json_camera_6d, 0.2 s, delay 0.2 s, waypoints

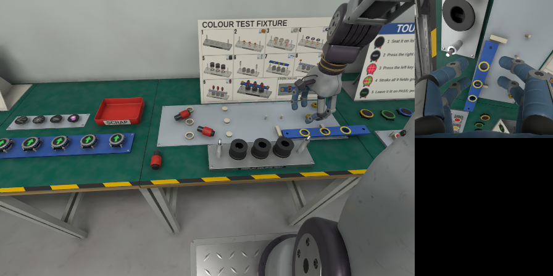R 315 -85 591, 3 61 80, -35 -74 58, 47, tips 18 -31 146, 18 31 147, -18 31 147, -18 -31 147. Base. Head -4 51. Camera 546, 0 -63 -78
{"arm": {"position": [0.315, -0.085, 0.591], "rotation": [-0.935, 0.299, -0.189, -0.352, -0.737, 0.576], "gripper": 0.047, "thumb": [0.018, -0.031, 0.146], "index": [0.018, 0.031, 0.147], "middle": [-0.018, 0.031, 0.147], "ring": [-0.018, -0.031, 0.147]}, "base": [0.000, 0.000, 0.000], "head": [-0.066, 0.887]}

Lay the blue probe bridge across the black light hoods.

{"arm": {"position": [0.393, -0.068, 0.643], "rotation": [-0.995, 0.102, 0.009, -0.076, -0.792, 0.605], "gripper": 0.046, "thumb": [0.018, -0.031, 0.146], "index": [0.018, 0.031, 0.147], "middle": [-0.018, 0.031, 0.147], "ring": [-0.018, -0.031, 0.147]}, "base": [0.000, 0.000, 0.000], "head": [-0.066, 0.887]}
